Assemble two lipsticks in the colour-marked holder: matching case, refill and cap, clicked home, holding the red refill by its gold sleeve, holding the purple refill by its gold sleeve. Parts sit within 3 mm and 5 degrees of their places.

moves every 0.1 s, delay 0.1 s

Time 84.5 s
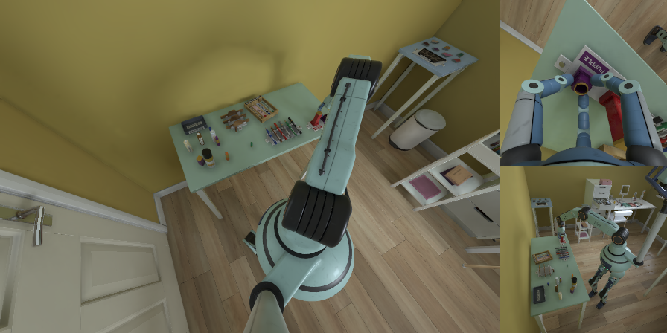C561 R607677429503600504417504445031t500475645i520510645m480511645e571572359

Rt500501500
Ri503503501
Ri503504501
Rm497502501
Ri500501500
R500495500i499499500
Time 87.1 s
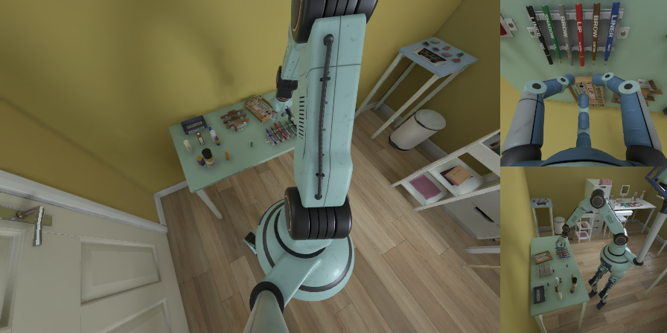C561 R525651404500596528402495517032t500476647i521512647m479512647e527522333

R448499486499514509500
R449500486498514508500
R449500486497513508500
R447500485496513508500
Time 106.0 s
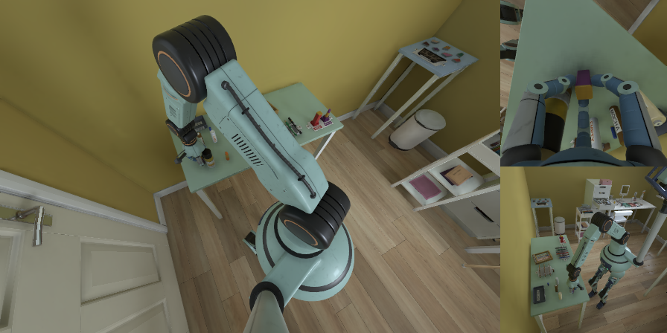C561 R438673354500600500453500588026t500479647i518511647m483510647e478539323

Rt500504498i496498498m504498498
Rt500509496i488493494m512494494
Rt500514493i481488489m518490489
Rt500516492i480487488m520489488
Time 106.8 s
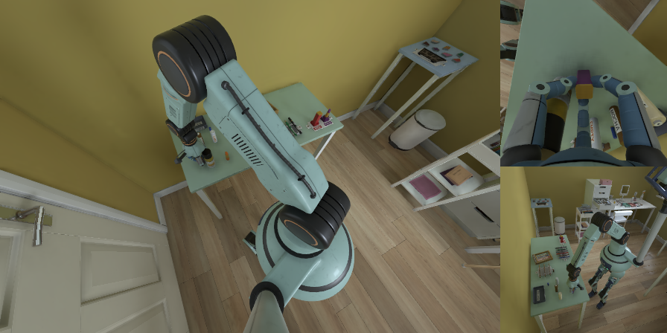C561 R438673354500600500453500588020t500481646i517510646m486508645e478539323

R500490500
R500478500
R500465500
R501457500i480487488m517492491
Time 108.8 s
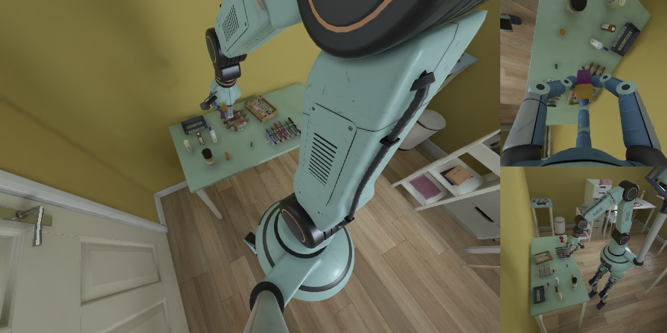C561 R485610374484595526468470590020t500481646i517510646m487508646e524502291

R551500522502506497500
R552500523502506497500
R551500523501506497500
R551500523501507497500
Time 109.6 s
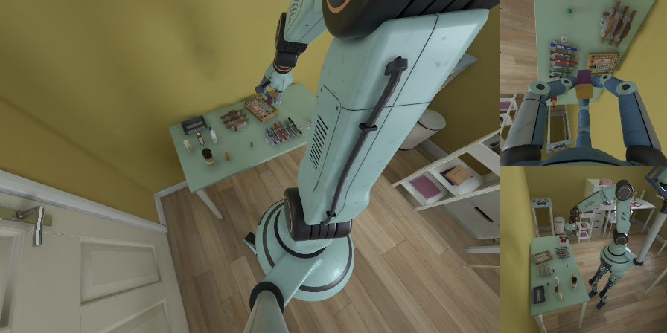C561 R527609393495595530482469593020t500481646i517510646m487508646e529504299

R552500524501507497500
R551500523501506498500
R551501523501506498500
R551501523501506498500
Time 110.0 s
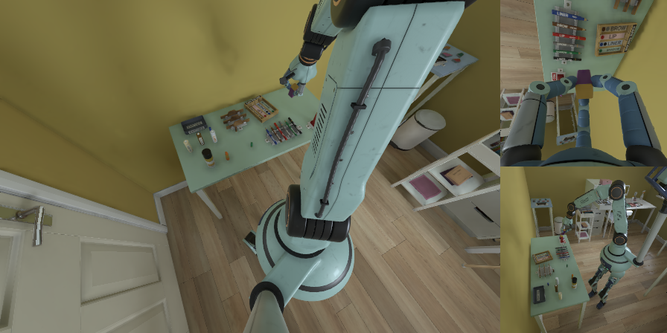C561 R552610404501595532491468594020t500481646i517510646m487508646e534507308

R552500523500506498500
R551500523499506498500
R552501523498506499500
R551503523495506500500
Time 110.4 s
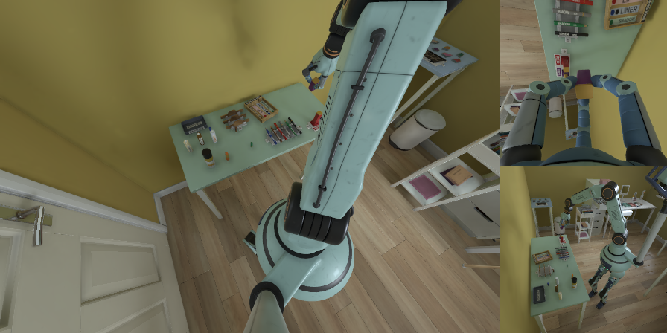C561 R575610414504596529499471596020t500481646i517510646m487508646e542512320

R551508523492505501500
R550513523490505502500
R547520522489505503500t501515493m516493492
R544528521489504504500
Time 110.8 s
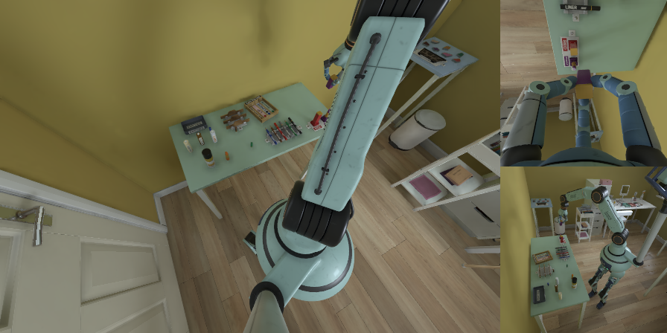C561 R596617423501599513507487599020t500481646i517510646m486508646e557528337

R538537518490503504500
R531544515492502503500
R521547511494502502500
R512545507497501501500t501515493i480486487m515493492
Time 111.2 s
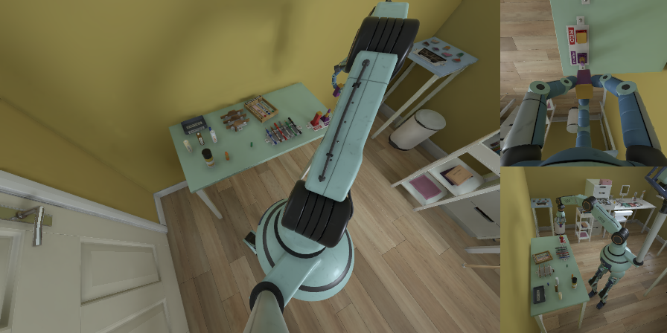C561 R607636429497600500510500599020t500481646i517510646m486508646e570552351

R507539503499500501500t501515493
R503530502500500500500t501515493
R501521501t501515493
R500514500t501515493
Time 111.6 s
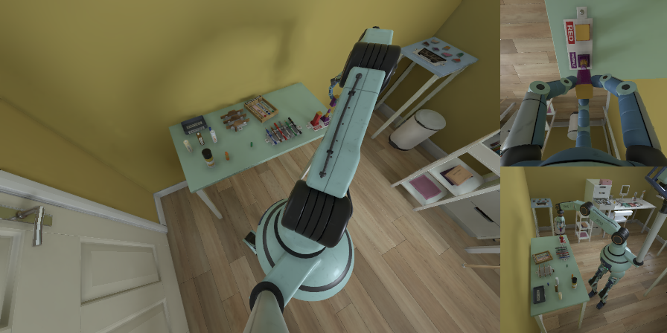C561 R609649429496600500510501599020t500481646i517510646m486508646e572562355

R500506500500500500500t501515493
Rt501515493
Rt501515493
Rt501515493
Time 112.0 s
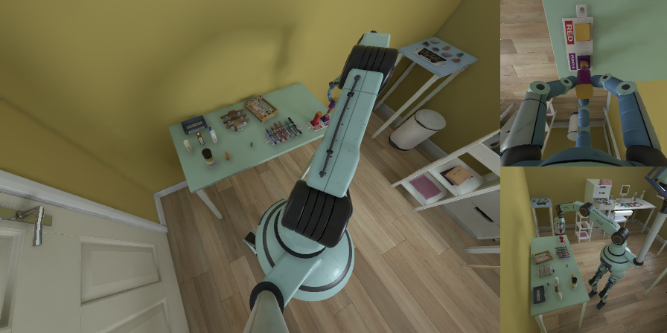C561 R609650429496600500510501599020t500481646i517510646m486508646e573562355

Rt501515493
Rt501515493
R500501500t501515493
R500504500500501500500t501515493m514494492
R500507500500502499500t501515493
R500512500t502515493
R500517500t502515493m514494493
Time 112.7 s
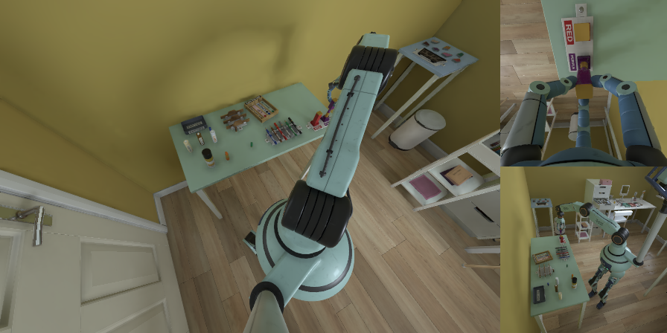C561 R609652429497600500512501599020t500481646i517510646m486508646e572563355

R500524500t502515493
R500528500t502515493
R500526500t502515493
R500520501t502515493
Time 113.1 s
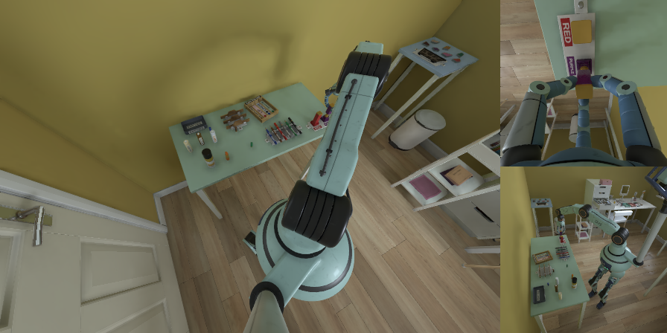C561 R609664429497600500512501599020t500481646i517510646m486508646e573569357

R500512500t502515493
R500506500t502515493
R500507500t502515493
Rt502515492
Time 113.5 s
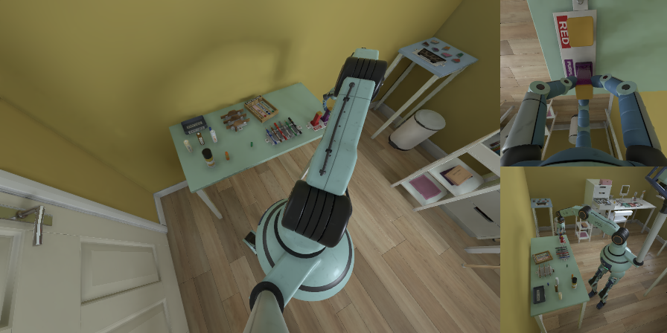C561 R609666430497600500512500599020t500481646i517510645m486508645e574571358

Rt502515493m513494494
Rt502514493
R500504500t502514493
R500500500t502514493m513495494
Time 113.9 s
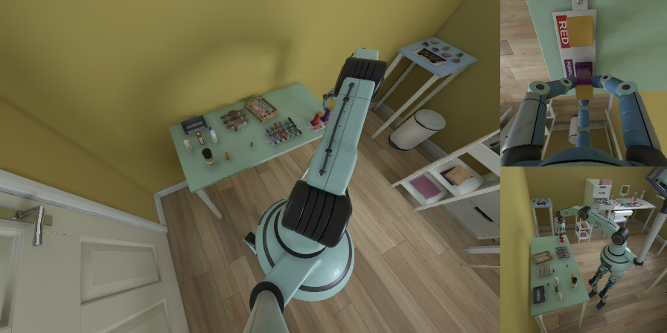C561 R609666430497600500512500599020t500481646i517510645m486508645e574571358

R500495499t502515493
R500494499t502515493
R500494500t502515493
Rt502515493i481485487
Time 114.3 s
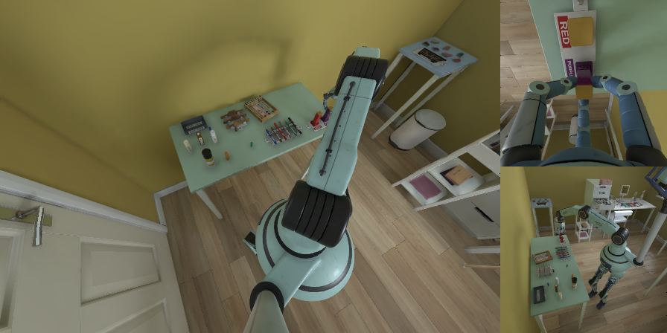C561 R609664429497600500512501599020t500481646i517510645m486508646e573569357

Rt502515493
Rt502515493
Rt502515493
R500501500t502515493
R500504500t502515493
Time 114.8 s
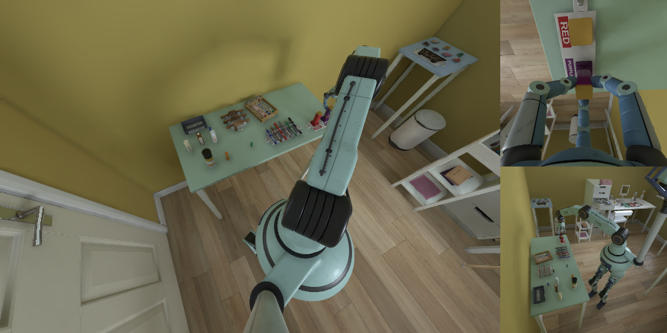C561 R609664429497600500512501599020t500481646i517510645m486508646e573569357

R500506500t501511495i485488491m510496495
Rt500504499i495496498m503499499
R500502500t500499500i501501500m499501500
Rt500497500i502502500m497502500
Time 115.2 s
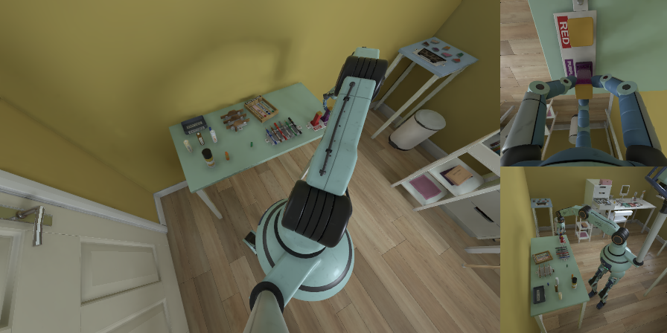C561 R609665429497600500512501599023t500480647i518511646m485509646e573570357

Rt500495500i504502500m496503500
Rt500493500i506503500m492505500
Rt500495500i505502501m493504501
Ri502501501
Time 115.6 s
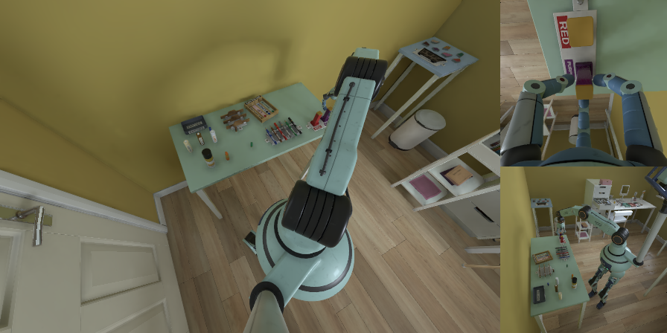C561 R609665429497600500512501599038t500473646i524514646m478513646e573570357

hold
hold
R499492500m499500500
R499485500500500499500
R499483500500500498500
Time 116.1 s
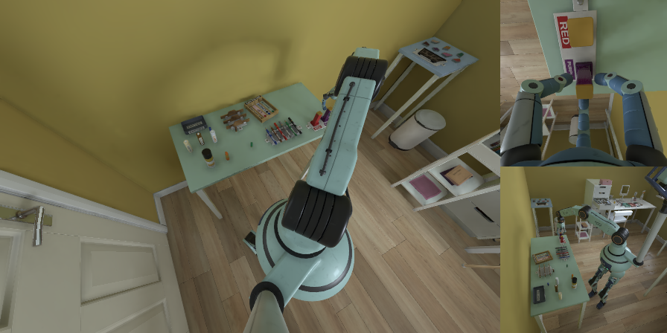C561 R608663429497600500512500599039t500473646i524514647m477514647e573568357

R499485500500500498500
R500490500
R500496500
R500499500
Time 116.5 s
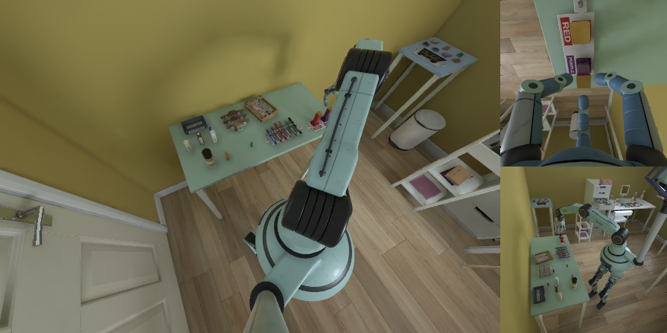C561 R608658429500600500512500599039t500473646i524514647m476514647e572565356

hold
Rt500505500i495497500m504497500
hold
Rt500505500i495497500m504498500
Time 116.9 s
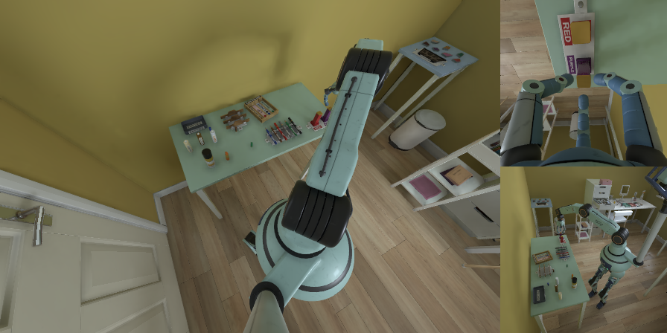C561 R608658429500600500512500599030t500477646i520512647m479512647e572565356

Rt500505500i495497500m505498500
Rt500504500i495497500m505498500
Rt500505500i495497500m504497500
Rt500505500i495497499m504497500
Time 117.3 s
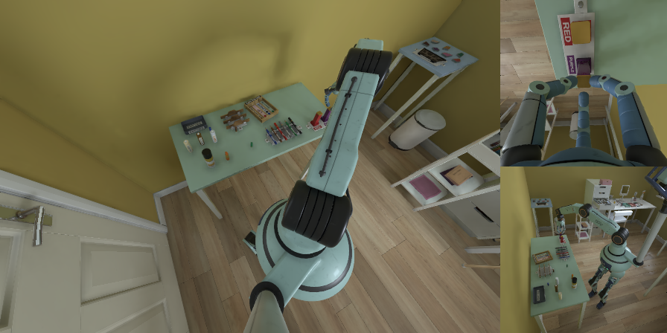C561 R608658429500600500512500599020t500482646i515509647m484510647e572565356

Rt500505500i495497499m504497500
Rt500505500i495497500m505497500
Rt500505500i496497500m505497500
Rt500505500i496497500m505497500
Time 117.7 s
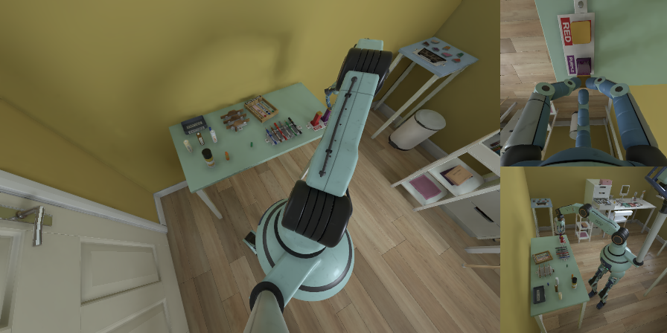C561 R608658429500600500512500599006t500489646i509505647m490506647e572565356

Rt500505500i495497500m505497500
Rt500505500m505497500
Rt500503500i498499499m503498499
Rt500504498i494496497m507497497
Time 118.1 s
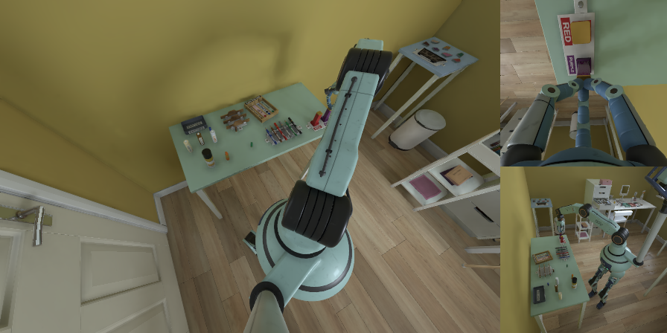C561 R608658429500600500512500599000t500493647i506504647m493504647e572565356

Rt500505497i493496496m507496496
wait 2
R500505500
R500510500
R500512500
R500516500t500507497i491495495m509495495
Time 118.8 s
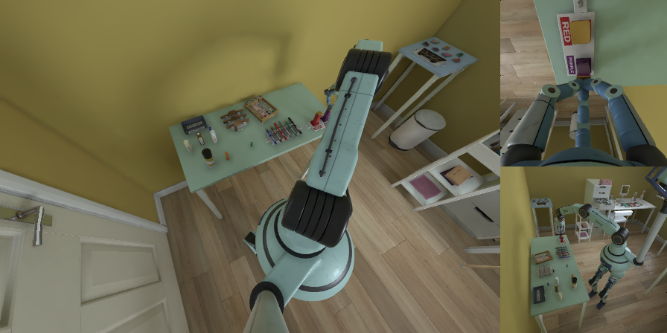C561 R608659430500600500512500599000t500492647i506503647m493503647e572565357

R500517500t500513494i483491490m516491490
R500518499499500500500t500518490i478488484m522488484
R500518500t500517490m521488485
hold
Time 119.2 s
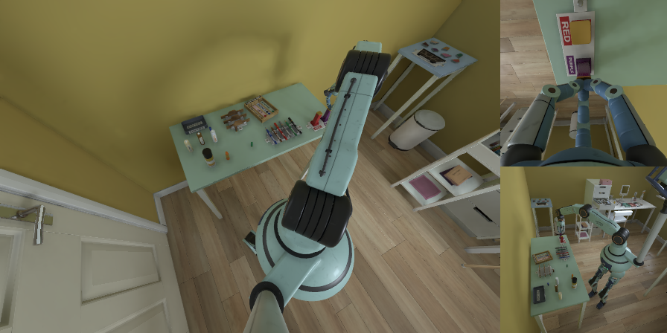C561 R609659430500600501512499599000t500494646i505503646m494503646e572566358

hold
R500508500i479488485
R500499500
R500494500
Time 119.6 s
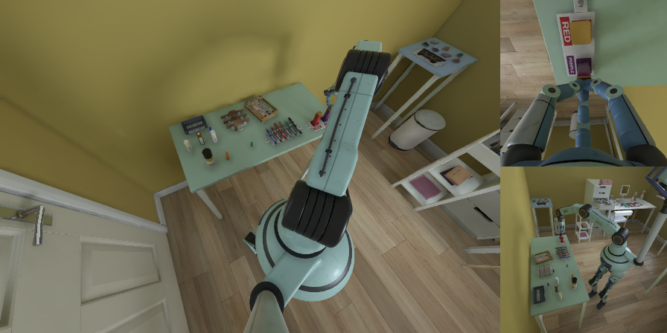C561 R608659429500600500512500599000t500494646i505503646m494503646e572565356

R500490500
R500492499
R500496500
hold
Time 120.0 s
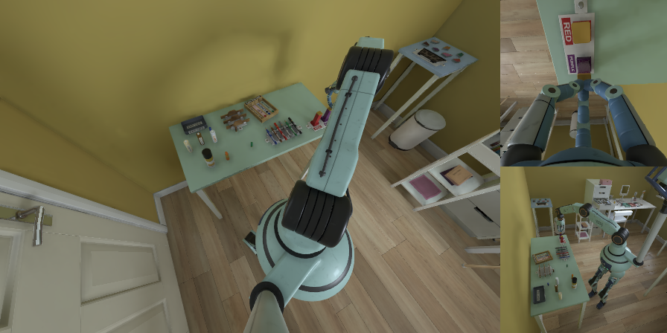C561 R608656429500600500512500599000t500494646i505503646m494503646e571563356

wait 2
Rt500513492i482489487m518490487
Rt500499497i497498495m503498495
Rt500484500i513508500m487507500
Rt500479501i519512501m481511501
Ri517510502m484510502
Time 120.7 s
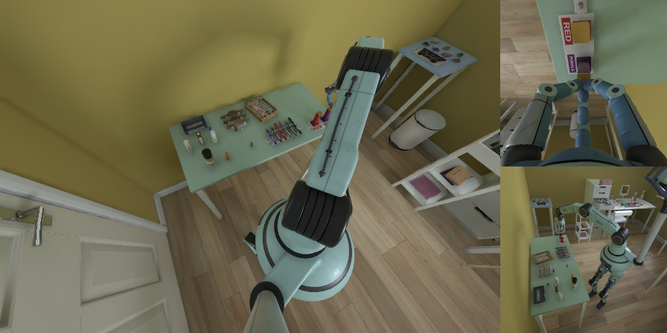C561 R608656429500600500512500599011t500485645i511506645m489506645e571564356

hold
Rt500498500m497502500
hold
R500504500500499500500t500501500i500499500
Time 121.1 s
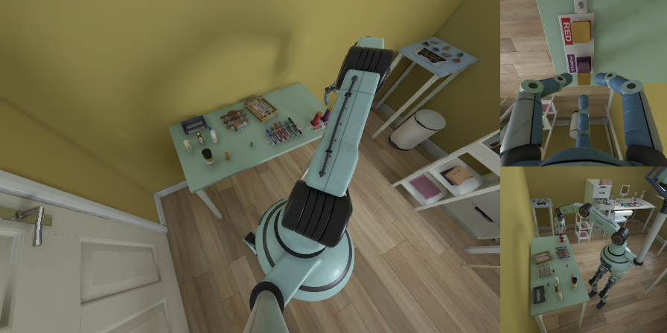C561 R608656429500600500512500599039t500472647i524514647m476513647e571564356

R499510501500496500500
R499516501500496500500m501500500
R500520501
R500517500
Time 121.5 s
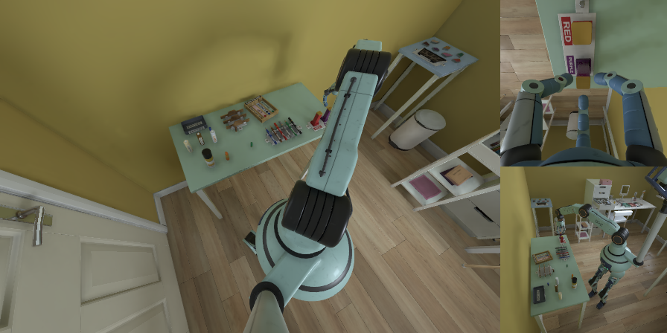C561 R608661430500600500508500600038t500473647i524513647m476513647e572567357

R500510500
R500504500
hold
Rt500505500i495498500m504497500
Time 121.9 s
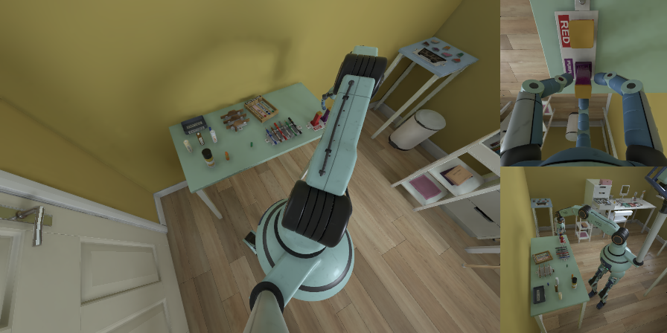C561 R608665430500600500508500600038t500473647i524513647m477513647e572569358

hold
Rt500505500i495498500m504497500
Rt500505500i495497500m505498500
Rt500505500i495497500m505498500
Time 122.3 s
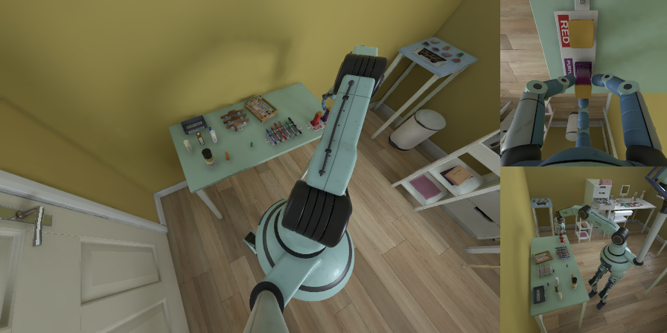C561 R608665430500600500508500600026t500479647i518511647m482510647e572569357

Rt500501500i500499500m505498500
Rt500503499i496498498m503498499
Rt500506497i492495496m506496496
Rt500508497i490494496m507496496
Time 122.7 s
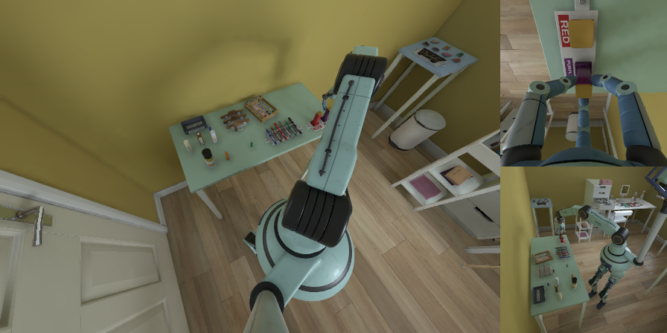C561 R608665430500600500508500600024t500480647i518511647m484509647e572569357

hold
Rt500507497i492494496
hold
hold
R500497500
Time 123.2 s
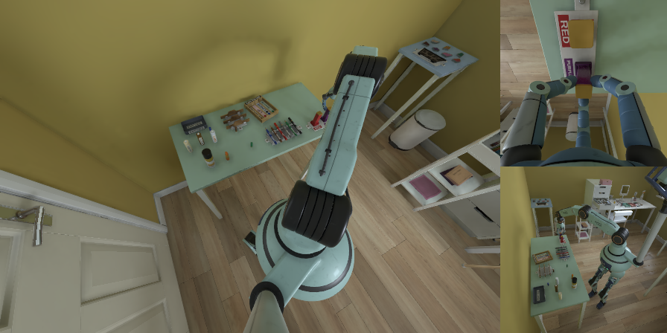C561 R608665430500600500508500600022t500481647i517510647m484509646e572569357

R500494500
R500495500
hold
hold
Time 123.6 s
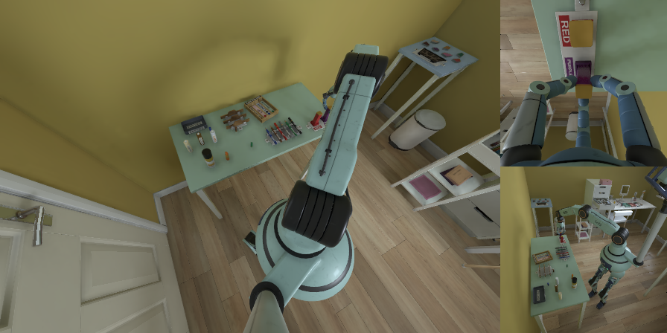C561 R608663430500600500508500600022t500481647i517510647m484509646e572568357

R500503500
R500506500t500505498i494495497m505497498
R500505500t500502499i498498499m502499499
R500502500t500499500i501501500m499501500
Rt500497500i503502500m497502500
